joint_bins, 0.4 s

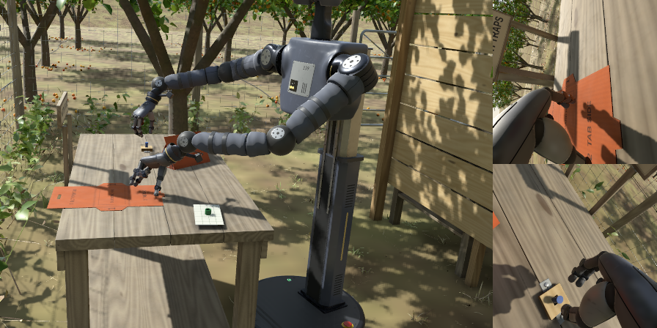R joints 6 74 -13 60 101 -54 -47, 438 -660 82, -12 -3 -99, 97 20 -12, 36, tips 15 22 124, 24 72 126, 6 72 125, -10 40 66, -21 39 60. L joints 49 -4 -65 53 29 -37 -24, 645 -123 29, 49 12 -86, -31 95 -5, 96, tips 15 12 123, 24 -105 124, 6 -106 125, -10 -40 66, -21 -39 60. Torso joints 756. Base. Camera 1237 1400 616, -52 -80 -29, -85 53 7

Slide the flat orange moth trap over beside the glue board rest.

128 128 128 128 128 128 128 95 128 128 128 128 128 128 128 128 128 128 128 128 128 128 128 132 127 114 116 135 140 134 255 128 128 128 128 128 128 128 128 128 128 128 128 128 128 128 128 128 128 128
